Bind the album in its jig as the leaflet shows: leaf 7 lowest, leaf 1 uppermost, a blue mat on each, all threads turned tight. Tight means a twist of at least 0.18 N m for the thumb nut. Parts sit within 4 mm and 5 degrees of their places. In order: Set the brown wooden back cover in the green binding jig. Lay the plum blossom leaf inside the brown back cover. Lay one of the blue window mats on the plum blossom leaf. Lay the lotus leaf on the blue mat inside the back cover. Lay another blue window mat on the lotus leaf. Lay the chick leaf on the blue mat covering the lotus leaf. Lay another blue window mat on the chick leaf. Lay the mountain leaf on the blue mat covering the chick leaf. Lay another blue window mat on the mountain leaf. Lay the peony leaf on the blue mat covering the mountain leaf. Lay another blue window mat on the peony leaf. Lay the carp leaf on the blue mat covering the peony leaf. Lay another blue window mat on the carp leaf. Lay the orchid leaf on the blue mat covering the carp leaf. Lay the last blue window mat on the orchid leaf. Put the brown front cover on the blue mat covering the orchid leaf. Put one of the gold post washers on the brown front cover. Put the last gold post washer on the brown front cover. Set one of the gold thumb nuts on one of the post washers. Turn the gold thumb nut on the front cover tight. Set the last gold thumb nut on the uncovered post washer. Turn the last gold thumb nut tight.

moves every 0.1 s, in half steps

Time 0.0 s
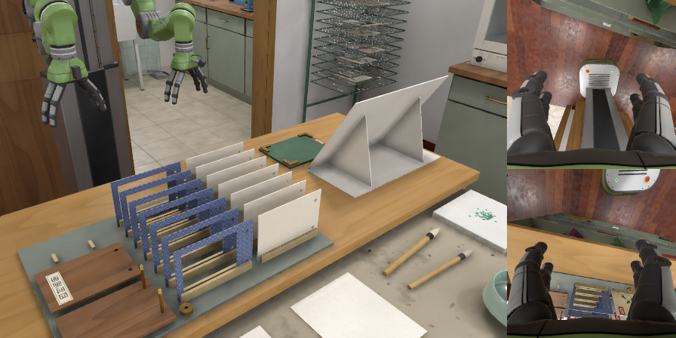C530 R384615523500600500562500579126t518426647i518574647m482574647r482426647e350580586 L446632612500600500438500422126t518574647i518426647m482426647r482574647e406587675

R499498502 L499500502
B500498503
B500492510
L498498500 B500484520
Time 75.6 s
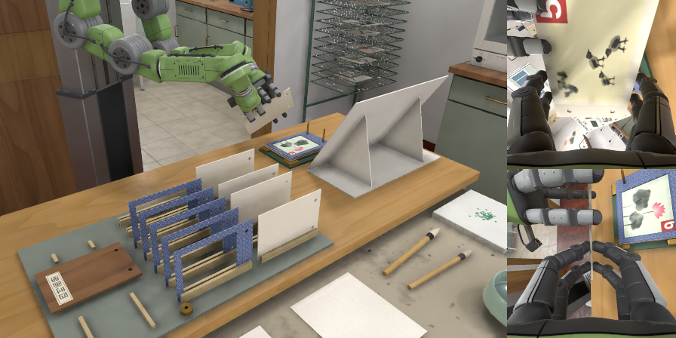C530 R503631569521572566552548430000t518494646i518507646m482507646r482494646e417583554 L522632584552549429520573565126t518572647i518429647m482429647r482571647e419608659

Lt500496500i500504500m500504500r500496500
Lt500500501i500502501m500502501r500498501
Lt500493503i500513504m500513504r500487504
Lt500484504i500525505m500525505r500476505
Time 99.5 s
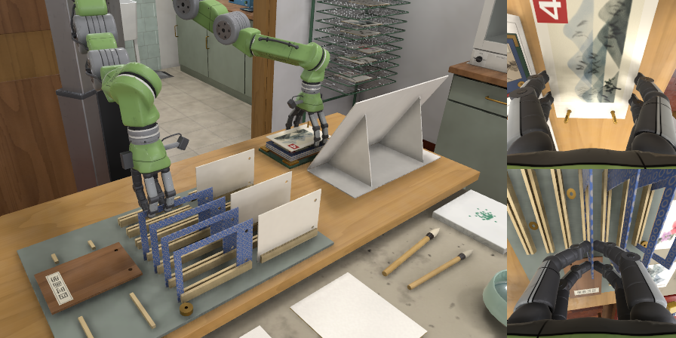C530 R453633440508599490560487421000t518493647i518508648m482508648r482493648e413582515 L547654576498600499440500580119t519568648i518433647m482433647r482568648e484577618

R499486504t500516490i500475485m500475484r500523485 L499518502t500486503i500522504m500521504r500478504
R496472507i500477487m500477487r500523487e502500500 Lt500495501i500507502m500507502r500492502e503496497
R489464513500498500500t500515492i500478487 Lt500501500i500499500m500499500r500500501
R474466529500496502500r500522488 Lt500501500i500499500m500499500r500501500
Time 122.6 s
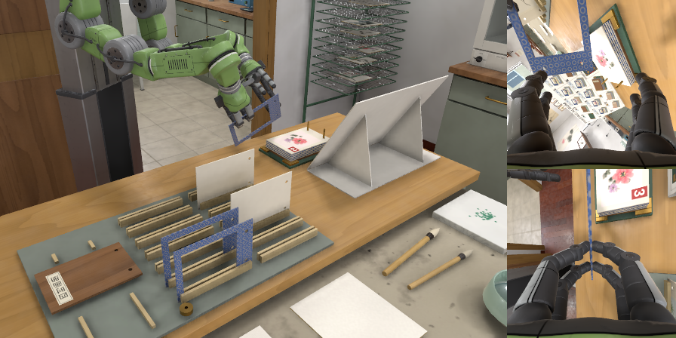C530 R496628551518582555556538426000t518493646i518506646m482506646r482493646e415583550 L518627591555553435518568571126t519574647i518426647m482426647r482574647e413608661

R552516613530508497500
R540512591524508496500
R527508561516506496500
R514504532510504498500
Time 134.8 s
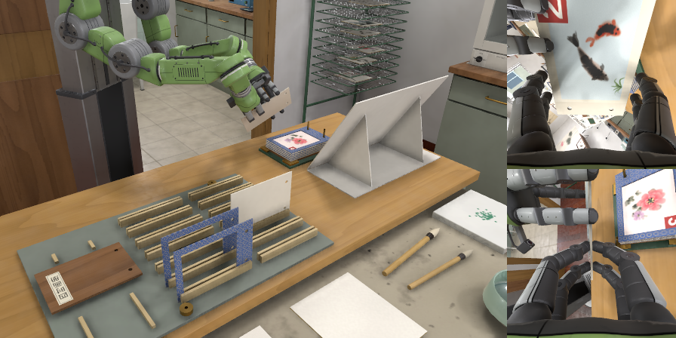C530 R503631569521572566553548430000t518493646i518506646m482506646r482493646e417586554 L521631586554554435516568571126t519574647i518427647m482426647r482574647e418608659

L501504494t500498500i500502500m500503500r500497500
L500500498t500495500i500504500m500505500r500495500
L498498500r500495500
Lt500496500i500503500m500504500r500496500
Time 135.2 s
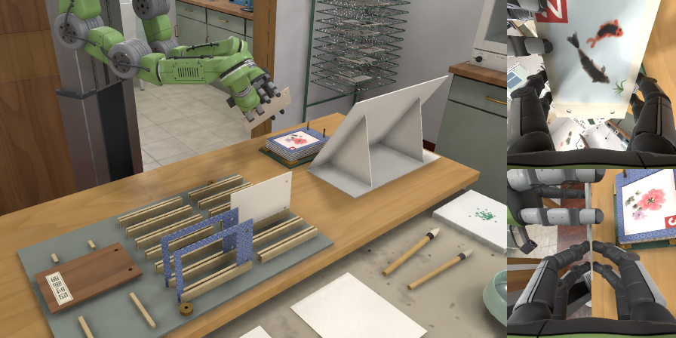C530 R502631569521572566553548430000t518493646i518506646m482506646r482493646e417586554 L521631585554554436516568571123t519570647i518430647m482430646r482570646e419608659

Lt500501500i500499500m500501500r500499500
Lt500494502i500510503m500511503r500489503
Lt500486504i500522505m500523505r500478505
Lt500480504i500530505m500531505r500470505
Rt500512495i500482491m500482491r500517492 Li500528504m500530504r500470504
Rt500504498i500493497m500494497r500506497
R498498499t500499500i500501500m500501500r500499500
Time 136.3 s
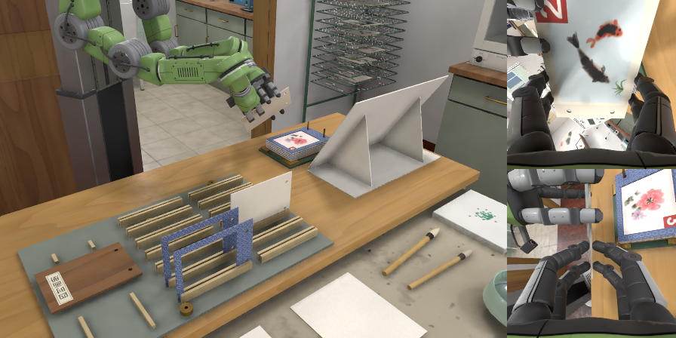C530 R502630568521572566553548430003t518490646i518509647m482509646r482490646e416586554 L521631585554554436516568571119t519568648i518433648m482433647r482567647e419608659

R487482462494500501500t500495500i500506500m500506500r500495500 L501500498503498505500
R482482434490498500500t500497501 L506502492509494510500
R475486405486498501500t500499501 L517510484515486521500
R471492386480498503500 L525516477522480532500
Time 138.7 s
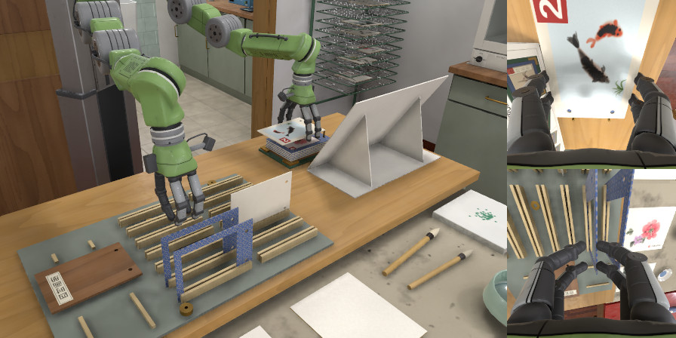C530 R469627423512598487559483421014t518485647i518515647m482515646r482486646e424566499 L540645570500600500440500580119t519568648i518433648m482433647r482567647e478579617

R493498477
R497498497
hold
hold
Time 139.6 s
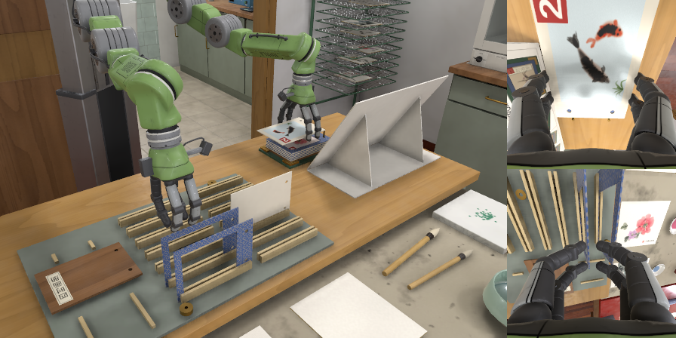C530 R468627419512598483560479422014t518485647i518515647m482515646r482486646e424566499 L540645570500600500440500580119t519568648i518433648m482433647r482567647e478579617

hold
hold
R497506505 L507498513
R497516505 L517498521
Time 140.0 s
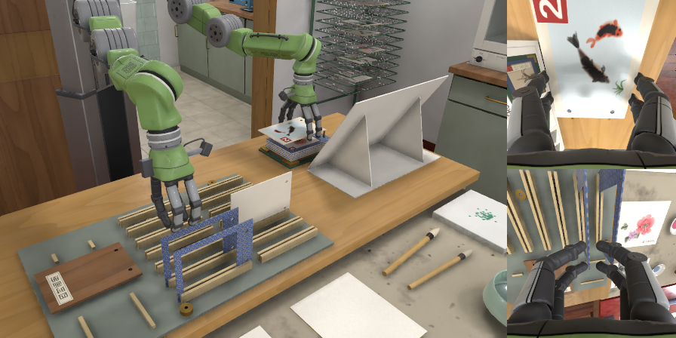C530 R468628420512598483560479422014t518485647i518515647m482515646r482486646e424566499 L541644572500600500440500580119t519568648i518433648m482433647r482567647e478579618

R497526505 L529500528498500500500i500526504m500530504r500470504
R499526504t500503500i500497500m500498500r500502500 L535504533
R499520504t500505500i500495500m500495500r500504500 L526508525
R499510504t500505500i500495500 L511516514
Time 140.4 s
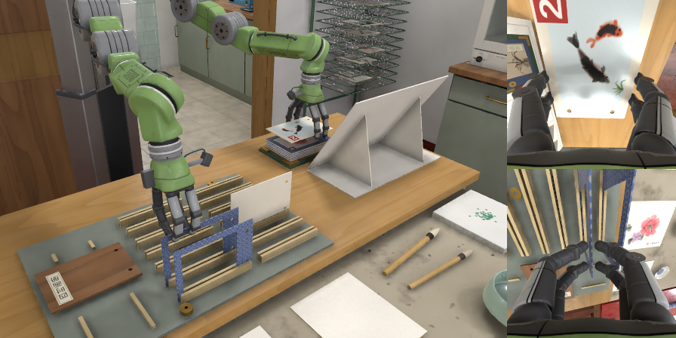C530 R468633420512598484560480422007t518489647i518512647m482512647r482488646e424567499 L547646576499600499440500580119t519568648i518433648m482433647r482567647e482577619

R497504505t500505500i500495500m500495500r500504500 L501528504500498500500
Rt500505500i500495500m500495500r500504500 L497536503
Rt500505500i500495500m500495500r500504500 L497530503
Rt500500499i500500499m500500499r500504501 L497520505t500486503i500519504m500523504r500477504
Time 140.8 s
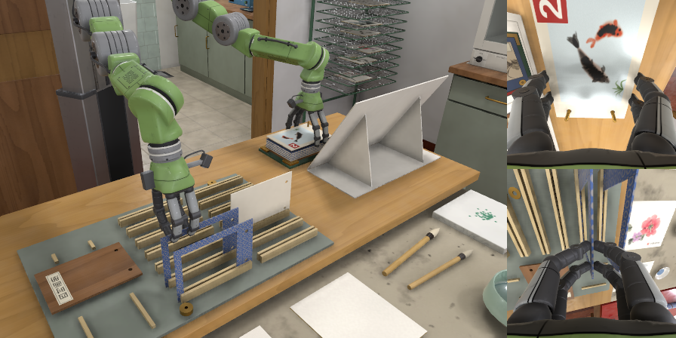C530 R468633420512598483560479422000t519493648i518509648m482509647r482492647e424568499 L547652576499600499439500579119t519568648i518433648m482433647r482567647e483578619

R499492504t500502499i500497499m500498499r500502500 L497508505t500496501i500507502m500508502r500492502
R497486505t500509496i500488495m500489495r500509496 Lt500501500i500499500m500499500r500501500
R492470510502498501500t500515493i500479490m500479490r500517490 L497506503t500501500
R483462523505498503500t500518490i500473485m500474486r500523486 L497502503t500502501i500499501m500499501r500501501
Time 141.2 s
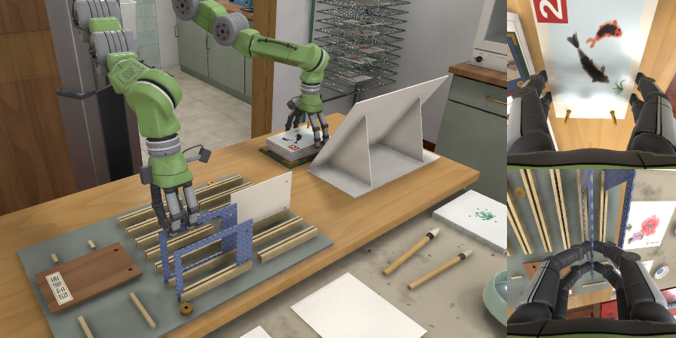C530 R467630421512598484560481423000t519494646i518507647m482507646r482493646e423568499 L547654576499600499439500579124t519570647i518430647m482430647r482570647e483578619

R464460550510498506500r500522487 L497492503i500500501m500499501r500502501
R453468581516496508500t500517491m500476487 L493482506498502499500t500502500m500499501r500502501
R466474607522496507500i500475486 L484466510491508490500r500501500
R490478622526498504500e492524545 L470458520485514479500i500499500m500499500r500501500
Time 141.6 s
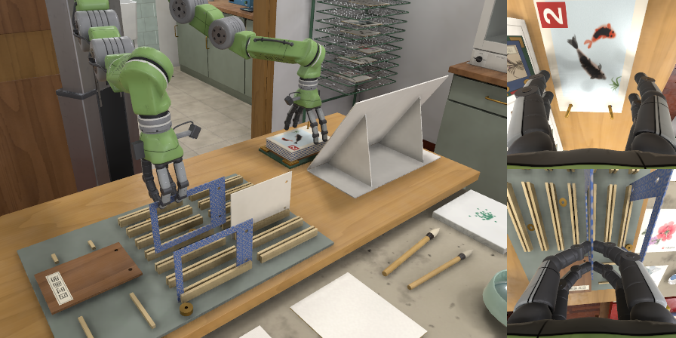C530 R460624438508600496563492422000t519494646i518507647m482507646r482494646e419573507 L546649577504600496442506581126t519572648i518430648m482428648r482572648e480581621

R515484624525502500500e502516545 L455456527478520468500t500501499i500498499m500499499e400586565
R534490617524504498500 L448458531474524461500t500501499i500498499m500498499r500502499
R547496618524504498500 L440462533471526457500i500498498
R553496621526504498500 L438458533469530454500i500498499
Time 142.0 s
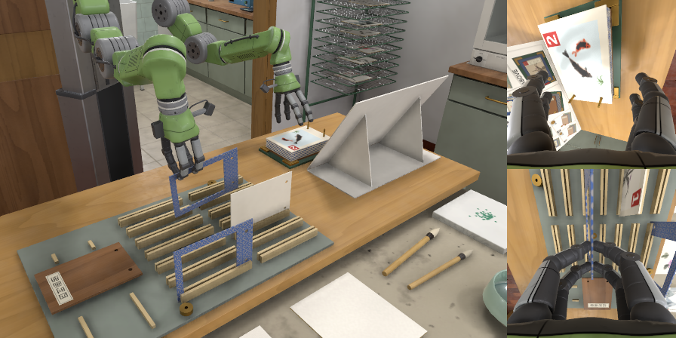C530 R467622462509599511561503421000t519494646i518507647m482507646r482494646e419575517 L535640582529592474463536586126t519573647i518428647m482427647r482574647e457598636

R556500624526504496500 L437460536468532450500
R559500626525506494500 L439458537467530448500
R555502629526506496500 L438460535468530450500
R554504631526506496500e504502544 L442460534468530452500e426508542
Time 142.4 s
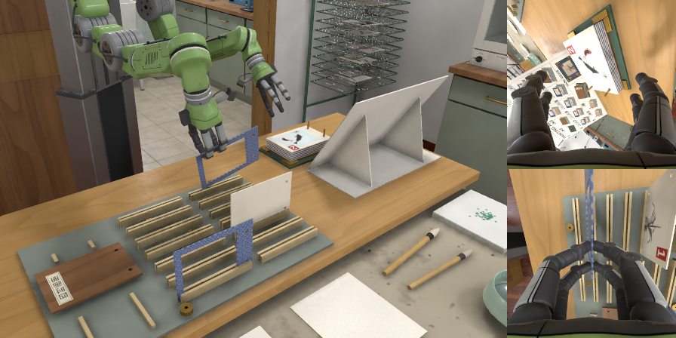C530 R479622488512595527558515420000t519494646i518507647m482507646r482494646e420574527 L523631588549569447499561579126t519573647i518426647m482426647r482574647e429607654

R550506632526506496500e501508547 L453468528474524461500e401504544
R546510631526504496500e497510546 L468478520481514472500
R542510632526504496500e495510547 L482488512488506484500
R538516633524504496500e493516547 L495496505494502493500
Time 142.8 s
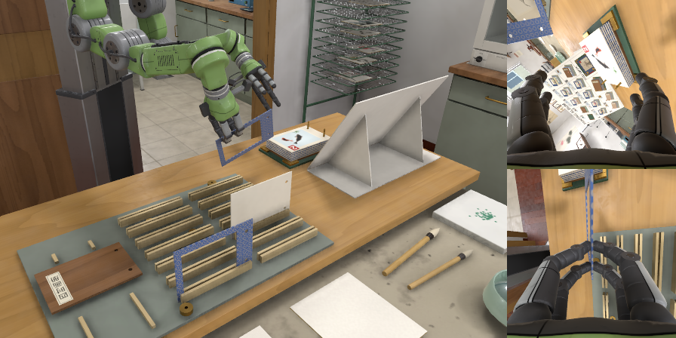C530 R488624516516589542556527422000t519494646i518507647m482507646r482494646e420576537 L518627591554554435517569571126t519573647i518426647m482426647r482574647e414607660

R536514633524504498500e492518545
R536516633524504498500e491520541
R536516633524504496500e491522541
R534516634524504496500e491524539 Le502500500
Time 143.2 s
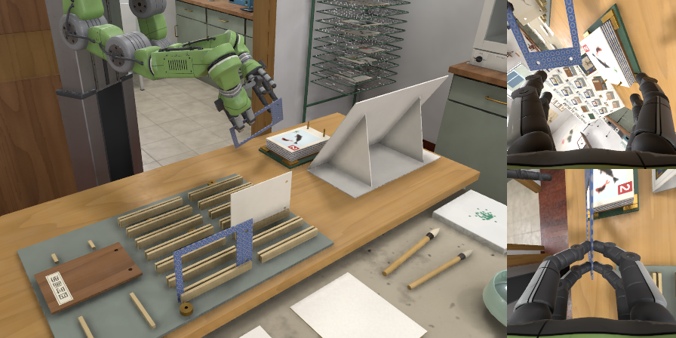C530 R496627543518582555554538425000t519494646i518507647m482507646r482494646e418580546 L518627591554553435517569571126t519573647i518426647m482426647r482574647e414608661

R533516632524504496500
R532516626522504497500
R524512601518504498500
R516508568514504499500
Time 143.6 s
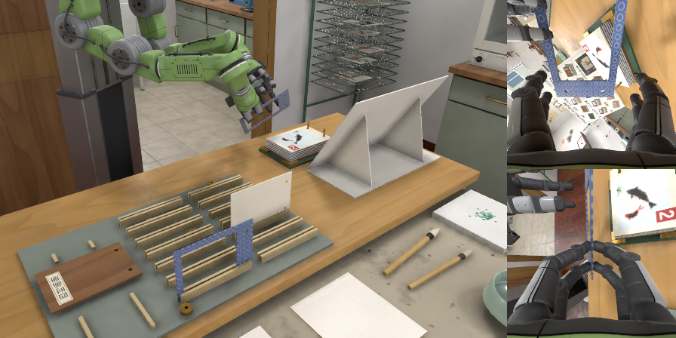C530 R502630566520574564553547429000t519494646i518507647m482507646r482494646e417584553 L518627591554553435517569571126t519573647i518426647m482426647r482574647e413607661

R509504537
hold
hold
hold
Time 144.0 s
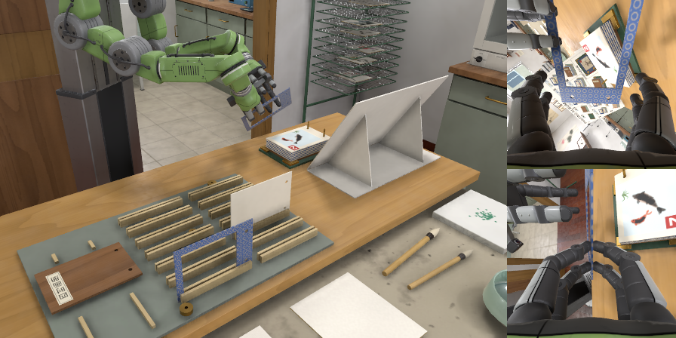C530 R503630569521572566553548430000t519494646i518507647m482507646r482494646e417584554 L518627591554553435517569571126t519573647i518426647m482426647r482574647e414607661

hold
hold
R498500499 L498500499
hold
L498500499500502500500
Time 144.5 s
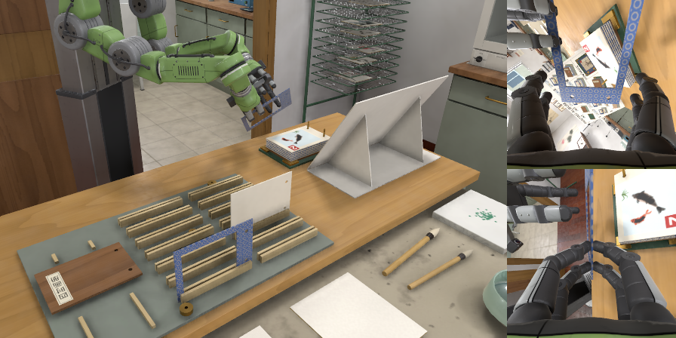C530 R503631569521572566553549430000t519494646i518507647m482507646r482494646e417584554 L518627591554553435517569570126t519573647i518426647m482426647r482574647e414607661

hold
hold
L504506491502498501500
L511514479503498503500
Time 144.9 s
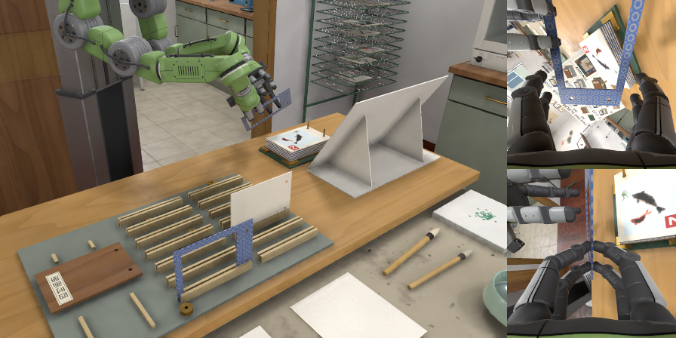C530 R503630569521572566553548430000t519494646i518507647m482507646r482494646e417584554 L519628590554554435517568571126t519573647i518426647m482426647r482574647e414608660

L514518474503498503500
L511518477503500503500
L507512486502500501500
L503504493t500497500i500503500m500503500r500497500
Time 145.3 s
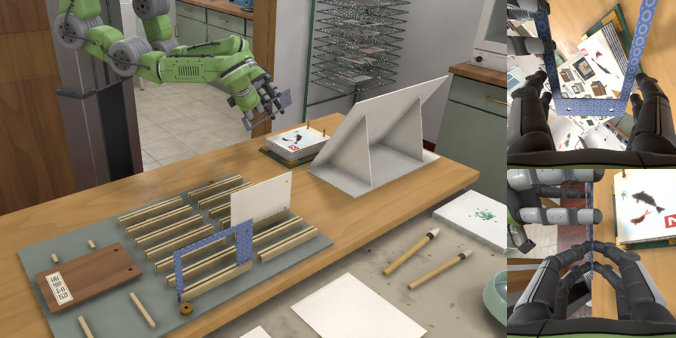C530 R503631569521572566552549430000t519494646i518507647m482507646r482494646e417584554 L521631586553556436515567572126t519573647i518426647m482426647r482574647e419608659

L500500498t500495500i500505500m500505500r500495500
Lt500495500i500505500m500505500r500495500
Rt500516492i500474485m500477488r500523487 Lt500496500i500504500m500505500r500496500
Lt500498501i500505502m500505502r500495502
Lt500491503i500516504m500516504r500484504
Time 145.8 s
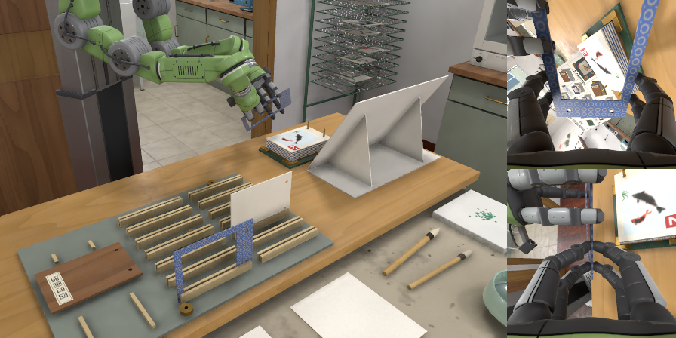C530 R503630569521572566553548430000t519494646i518507647m482507646r482494646e417584554 L521631585553556436515567572122t519569646i518431646m482431646r482569646e420608659

Lt500483504i500528505m500528505r500473505
Lt500481504i500530504m500530504r500470504
Rt500513494i500480490m500482491r500518490 Li500529504
Rt500504498i500493497m500494497r500506497
R498498499t500499500i500501500m500501500r500499500
R498496499t500499500i500501500m500501500r500499500
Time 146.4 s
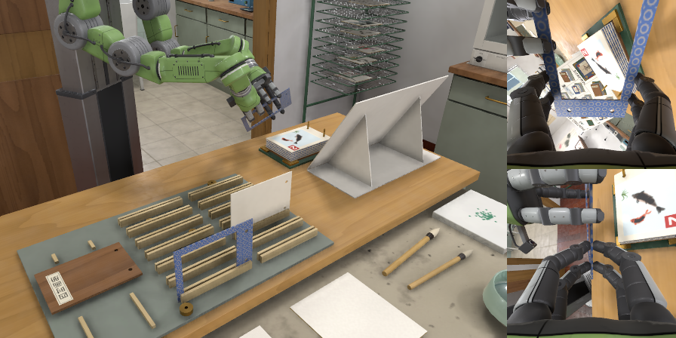C530 R503630569521572566553549430001t519492647i518509647m482508647r482492646e417584554 L521631585553556436515567572119t519568648i518433647m482433647r482568647e420608659

R497496497t500499500i500501500m500501500r500499500
R496492493t500498499i500502499m500502499r500498499
R494486485t500494499i500505499m500505499r500495499 L498500500500500502500
R493482463494500501500t500494500i500505500m500506500r500494500 L501502498503496505500
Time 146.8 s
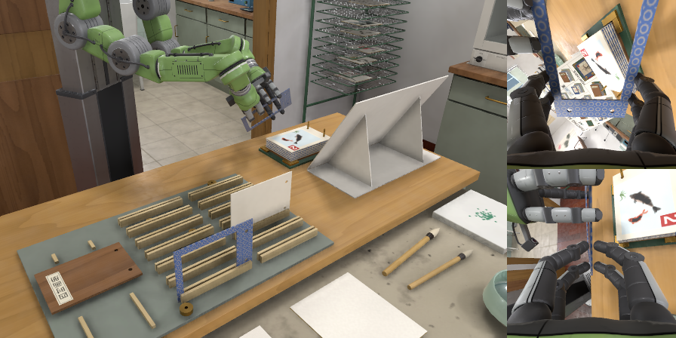C530 R502629566521572566552548430008t519488646i518512646m482512646r482488645e417584553 L521632585552557437514567572119t519568648i518433647m482433647r482568647e420608659

R493482436488498501500i500504500m500504501r500496501 L506504492509492510500
R494486405480496501500r500498501 L515508484515486521500
R493492384474496504500 L525512477522480532500
R497494373470496505500 L533516474526476539500
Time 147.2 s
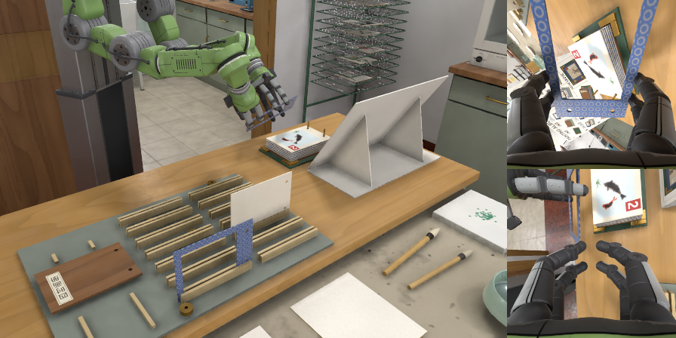C530 R501626545519582555553538425014t519485647i518515647m482515647r482485647e420580548 L525635582548573450494559581119t519568648i518433647m482433647r482568647e429608654

R496498369468496504500e532486460 L536518471528474541500
R496498369466496504500e529492458 L536518471529472543500
R494498372466496504500 L534518471529472543500
R494496372466496504500 L533516474531472542500
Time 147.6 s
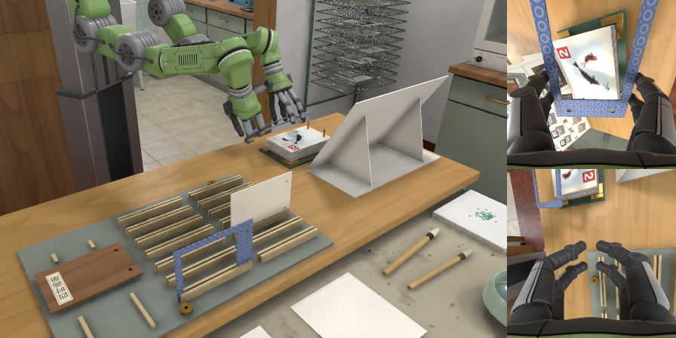C530 R501627517515592536555522420014t519485647i518515647m482515647r482485647e427577539 L533640576530592475463535586119t519568648i518433647m482433647r482568647e450600639

R492498372466496504500 L533518474531472542500
R494496372466496504500 L533518474528474541500
R496496371466494504500 L529516477523476538500
R496496371466494504500 L523510484517482527500
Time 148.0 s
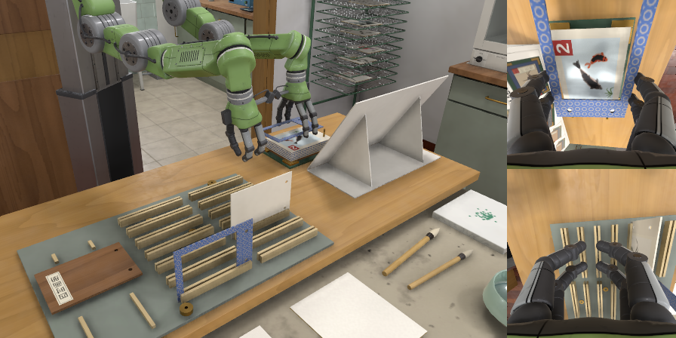C530 R500627490511598515558506419014t519485647i518515647m482515647r482485647e432574530 L539644571505600497442505581119t519568648i518433647m482433647r482568647e472584622

R497498373466496504500 L513504493510490516500
R494498380467496502500 L504500499506496507500
R494498390469496501500 L499498502
R495498417476496502500e515498470 Le503494497
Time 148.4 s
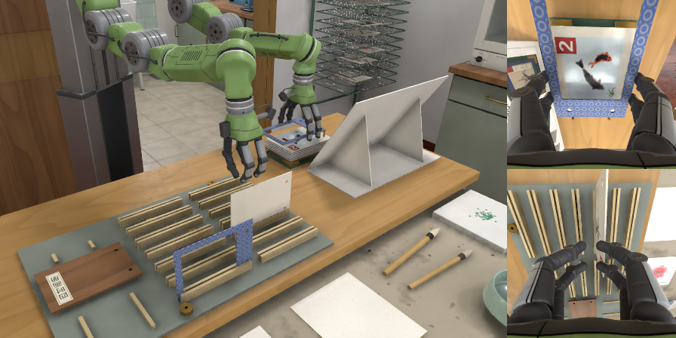C530 R499627464509599495560491421014t519485647i518515647m482515647r482485647e436571521 L540644571500600501439499579119t519568648i518433647m482433647r482568647e478578617

R498498447484498502500
R501500477490500500500
hold
R499500504
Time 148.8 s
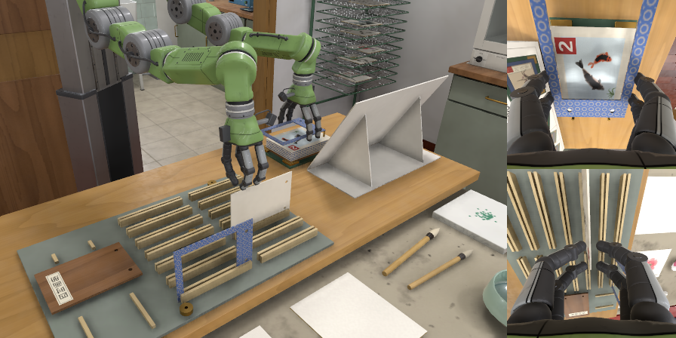C530 R499627459508599490560487421014t519485647i518515647m482515647r482485647e437571519 L540645571500600501439499580119t519568648i518433647m482433647r482568647e478578617

hold
hold
hold
L497496503
R499496504 L497496505
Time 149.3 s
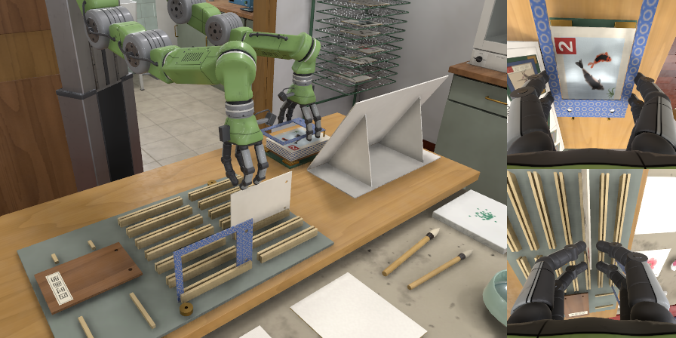C530 R499627459508599489560486421014t519485647i518515647m482515647r482485647e437572519 L540644571500600501439500580119t519568648i518433647m482433647r482568647e478578617

hold
hold
R497498505
hold
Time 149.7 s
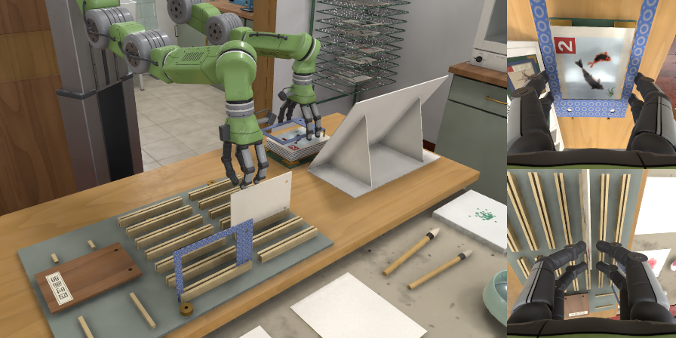C530 R499627459508599489560486421014t519485647i518515647m482515647r482485647e437572519 L540644571500600501439500580119t519568648i518433647m482433647r482568647e478578617

R499502504 L504498507
R499508502 L513500513498500500500
R499516502 L524500523
R499524502 L534502531499500502500
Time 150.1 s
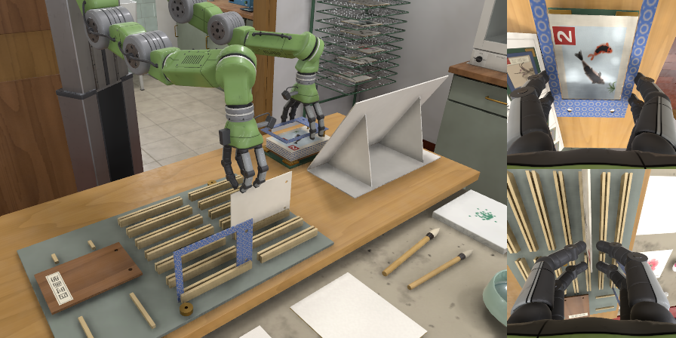C530 R499630459508599489560487421014t519485647i518515647m482515647r482485647e437572519 L544644574500600500439500580119t519568648i518433647m482433647r482568647e480577618

R499524502t500505500i500495500m500495500r500505500 L532506529
R499518504 L519510518
R497508503t500505500i500495500m500494500r500505500 L506520509
Rt500505500i500495500m500494500r500505500 L499530504
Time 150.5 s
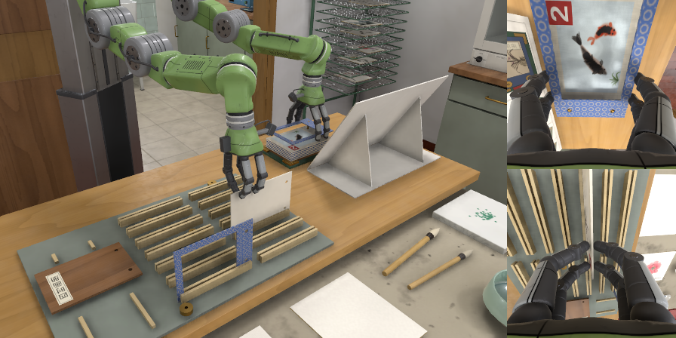C530 R499634459508599489560486421003t519491647i518510647m482509647r482490647e437574519 L548648577498600500439499580119t519568648i518433647m482433647r482568647e484575619

R497498503t500505500i500495500m500494500r500505500 L497530503
Rt500501500i500495500m500499500r500505500 L497524503
R499494504t500504497i500494497m500493496r500506497 L499512502t500491502i500514503m500514503r500485503
R499490502t500511494i500485492m500483491r500515492 Lt500499500i500500501m500500501r500499500
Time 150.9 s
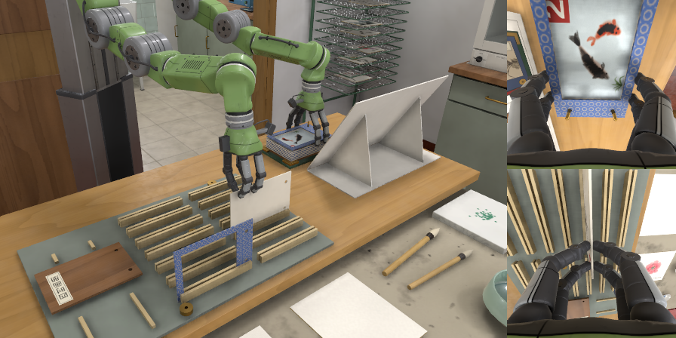C530 R499633459508599489560486421000t519492647i518508647m482508647r482492647e437574519 L548652577499600500439499580120t519569647i518433647m482433647r482569647e484576618

R499480506t500517491i500477487m500475486r500523487 Lt500501500i500499500m500499500r500501500
R499468515502500500500t500517491i500477487m500475486r500523486 L497504503t500501500i500499500m500499500
R501460539508500498500r500523487 L497496503t500502501i500499501m500499501r500501501
R500458570516502498500 L495488505t500502501i500498501m500498501r500502501e497508503
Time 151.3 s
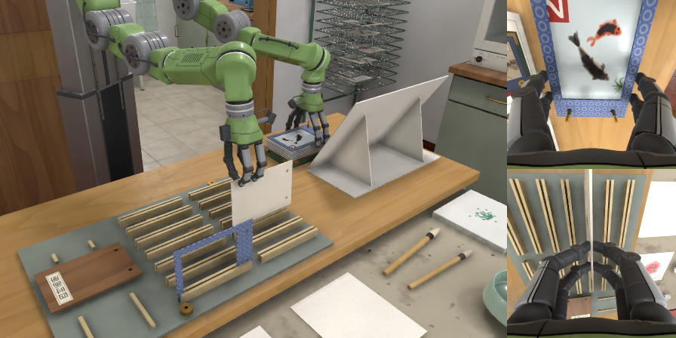C530 R499627464509599493560489421000t519494646i518507646m482507646r482493646e436573520 L548652576499600500439499580126t519572647i518429647m482429647r482571647e484576618

R499466601524504498500 L488476509494504493500t500502500
R498474620528504497500 L477464514488510484500i500499500m500499500r500501500
R499482626530504497500 L462456521481516474500t500501499i500499499m500499499r500501500
R499488624530504497500 L449456529477522464500i500498499m500498499
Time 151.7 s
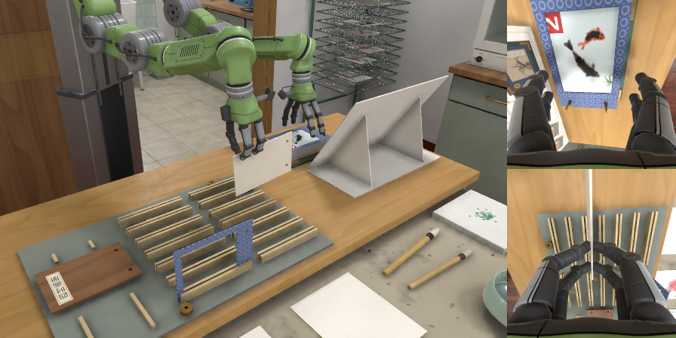C530 R500622488511599511558502418000t519494646i518507646m482507646r482493646e433573528 L543645579512599490447515584126t519573647i518428647m482428647r482573647e473587626

R500494619531504499500e486502534 L442460532471526457500
R500500623531504499500e482506537 L438460533469528454500
R502506629532504496500e478508538 L436460534468530452500
R502508631534504496500e477510540 L438460533468532450500e424528553
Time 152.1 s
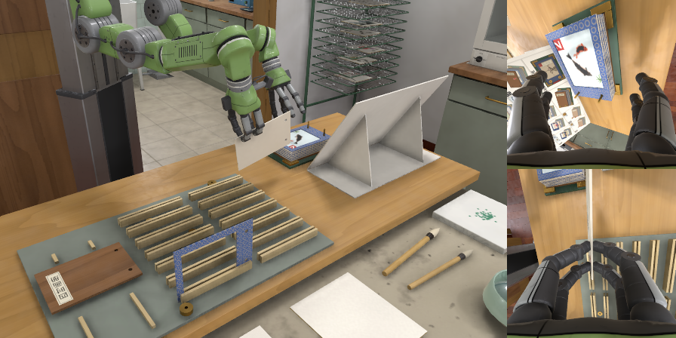C530 R500623514514594531556518419000t519494646i518507646m482507646r482493646e428574537 L531637585538585464475547585126t519574647i518426647m482426647r482574647e446602643

R502508631534504496500 L438462533466532451500
R502508631532504496500 L438462533465530449500
R500512631532504496500 L442466532469526454500
R502516631532504496500 L460472524478518466500
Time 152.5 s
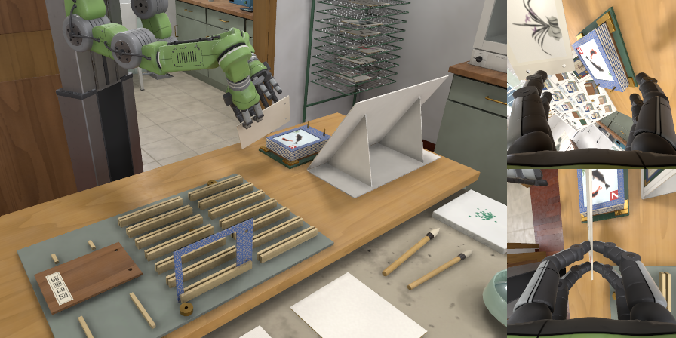C530 R500624541517585550554534423000t519494646i518507646m482507646r482493646e422577545 L519628590552560439510567574126t519574647i518426647m482426647r482574647e420607658

R505520626532504496500 L477482516484510477500
R510526619530504495500e479536532 Le477498507
R508528605526504496500
R506522579518504498500
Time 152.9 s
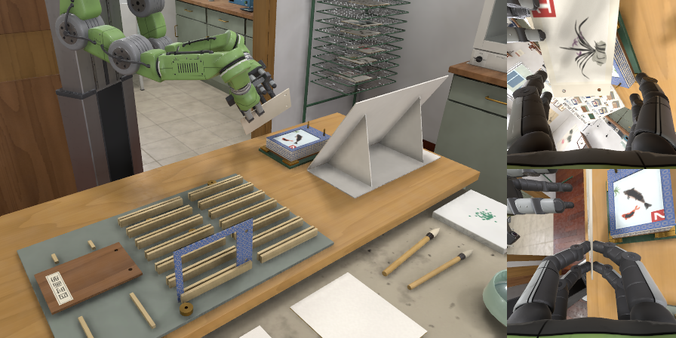C530 R502629565520574564553547429000t519494646i518507646m482507646r482493646e418583552 L518627591554553435517569570126t519574647i518426647m482426647r482574647e413606661

R503512549512502497500 L496500501
R499506523
hold
hold
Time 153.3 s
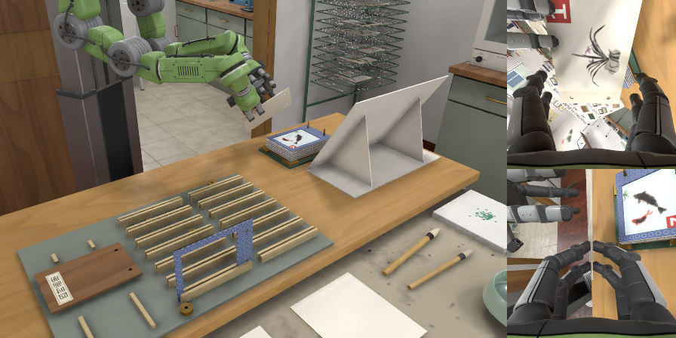C530 R502630569521572566553548430000t519494646i518507646m482507646r482493646e417585554 L518627591554553435517569570126t519574647i518426647m482426647r482574647e413606661

hold
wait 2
R500498500 L498500499
R500500498 L498500499
hold
